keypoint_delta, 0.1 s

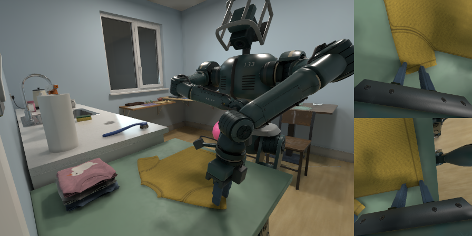R 219 323 607, 0 100 0, 72 0 70, 32. L 104 319 408, -12 98 13, 72 -1 70, 32. Base. Camera 1182, -1 23 97, 100 5 0

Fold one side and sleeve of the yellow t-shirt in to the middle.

R500505500 L500506500
